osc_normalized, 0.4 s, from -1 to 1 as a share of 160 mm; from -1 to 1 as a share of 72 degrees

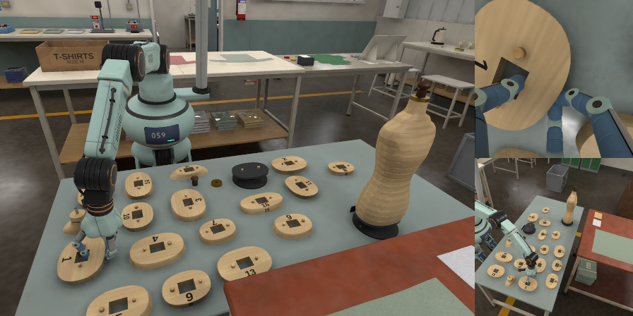R 610 -212 17, -1 -11 -99, 2 99 -11, 23, tips 0 -44 146, 5 5 144, -5 5 145. Base. Camera 1237 -63 635, -82 29 -49, 31 95 3

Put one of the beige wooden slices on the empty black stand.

[-0.039, 0.104, 0.154, -0.004, -0.001, -0.030, 0.70, 0.000, 0.000, 0.000, 0.000, 0.000, 0.000, -0.006, -0.006, 0.006, 0.000, 0.000, 0.000]
